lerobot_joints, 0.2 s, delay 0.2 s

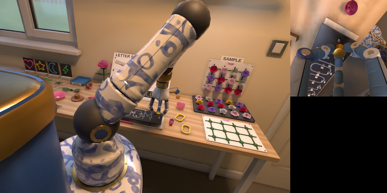R joints 55 42 49 112 -43 48 -160, 469 -126 81, -1 0 -100, -100 2 1, 20, tips 0 -17 146, 17 9 146, -15 9 146. Torso joints 517. Base. Camera -232 -161 550, 87 14 -48, 20 -98 8
{"j1.pos": 55.3, "j2.pos": 41.7, "j3.pos": 49.5, "j4.pos": 111.8, "j5.pos": -43.5, "j6.pos": 47.7, "j7.pos": -160.1, "grip.pos": 14, "thumb_x.pos": 0.0, "thumb_y.pos": -16.7, "thumb_z.pos": 145.7, "index_x.pos": 16.7, "index_y.pos": 9.2, "index_z.pos": 146.3, "middle_x.pos": -15.0, "middle_y.pos": 9.3, "middle_z.pos": 146.4, "t1.pos": 516.9, "forward.pos": 0.0, "left.pos": 0.0, "turn_left.pos": 0.0}

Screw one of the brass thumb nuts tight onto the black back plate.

{"j1.pos": 55.4, "j2.pos": 41.9, "j3.pos": 49.4, "j4.pos": 111.7, "j5.pos": -43.6, "j6.pos": 47.5, "j7.pos": -160.2, "grip.pos": 3, "thumb_x.pos": 0.0, "thumb_y.pos": -2.4, "thumb_z.pos": 138.1, "index_x.pos": -4.4, "index_y.pos": -2.2, "index_z.pos": 134.1, "middle_x.pos": 6.3, "middle_y.pos": -1.9, "middle_z.pos": 133.6, "t1.pos": 516.9, "forward.pos": 0.0, "left.pos": -0.1, "turn_left.pos": 0.0}
